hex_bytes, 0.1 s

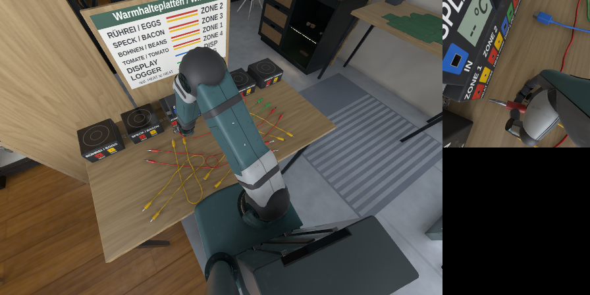R -233 743 516, -77 62 13, 62 71 33, 1, tips 17 36 106, 20 58 106, 6 45 62. Base. Head -20 60. Camera 1581, 0 87 50, 100 0 0

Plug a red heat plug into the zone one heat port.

805812814800800800FFF800800800800800800800800800800800800800800
